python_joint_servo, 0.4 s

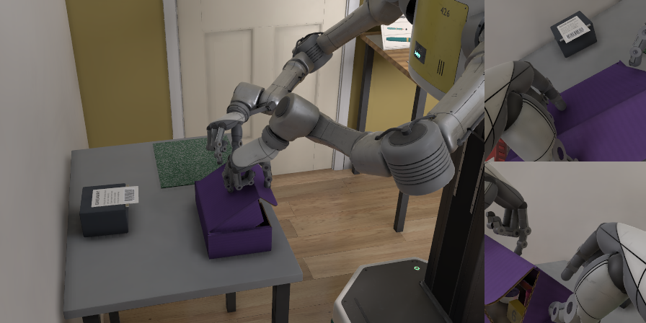R joints 28 43 -51 105 41 -12 33, 632 -60 120, 17 66 -73, 74 41 54, 19, tips 14 25 134, 16 74 135, 7 47 80, -11 44 71. L joints 62 49 -84 118 31 -66 98, 609 82 132, -6 -17 -98, -100 2 6, 50, tips 11 -2 134, 16 -90 135, 7 -47 80, -11 -43 71. Torso joints 757. Base. Camera 870 1214 898, -18 -84 -52, -98 22 0
right.servo_j([0.484, 0.751, -0.898, 1.834, 0.720, -0.216, 0.571])
right.gripper.move(0.019)
right.move_thumb(0.014, 0.025, 0.134)
right.move_index(0.016, 0.074, 0.135)
right.move_middle(0.007, 0.047, 0.080)
right.move_ring(-0.011, 0.044, 0.071)
left.servo_j([1.080, 0.858, -1.466, 2.053, 0.533, -1.151, 1.715])
left.gripper.move(0.050)
left.move_thumb(0.011, -0.002, 0.134)
left.move_index(0.016, -0.090, 0.135)
left.move_middle(0.007, -0.047, 0.080)
left.move_ring(-0.011, -0.043, 0.071)
torso.move(0.757)
base.move(0.000, 0.000, 0.000)

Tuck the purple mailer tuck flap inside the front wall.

right.servo_j([0.650, 0.837, -1.087, 1.785, 0.750, -0.105, 0.434])
right.gripper.move(0.020)
right.move_index(0.016, 0.076, 0.135)
left.servo_j([0.987, 0.846, -1.498, 2.055, 0.205, -1.162, 1.813])
left.gripper.move(0.034)
left.move_thumb(0.011, -0.014, 0.134)
left.move_index(0.017, -0.080, 0.135)
left.move_middle(0.007, -0.047, 0.078)
left.move_ring(-0.011, -0.043, 0.070)
torso.move(0.756)
